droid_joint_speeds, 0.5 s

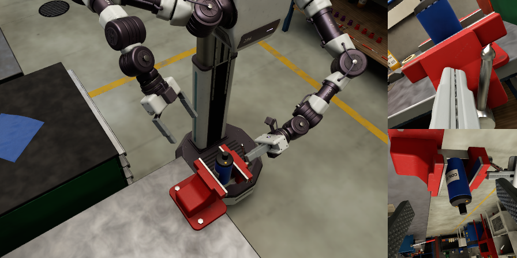R joints 60 131 -63 137 -38 18 91, 298 -439 234, 56 25 -79, -40 92 0, 102. L joints 64 3 -115 80 25 12 -157, 434 -292 98, 1 -100 0, -71 0 -71, 0. Torso joints 792. Camera 774 -729 950, -50 35 -79, 56 83 1

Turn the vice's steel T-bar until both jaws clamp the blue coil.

[0.01, 0.01, -0.01, 0.00, 0.00, 0.01, -0.01, 0.02, -0.20, -0.01, -0.10, 0.09, 0.10, -0.10, -0.23, 1.00, 0.000]
